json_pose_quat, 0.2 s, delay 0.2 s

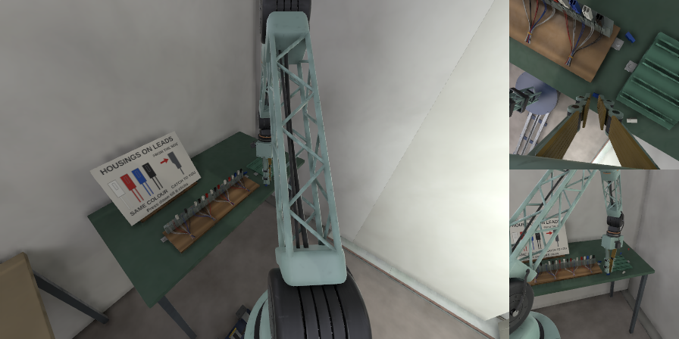R 515 -534 52, -13 10 -99, 35 -93 -14, 19. Camera 35 145 820, 49 -58 -65, -76 -64 0
{"arm": {"position": [0.515, -0.534, 0.052], "rotation": [0.062, -0.980, -0.182, 0.056], "gripper": 0.019}}

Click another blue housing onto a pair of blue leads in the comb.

{"arm": {"position": [0.516, -0.537, 0.056], "rotation": [0.149, -0.930, -0.332, -0.053]}}
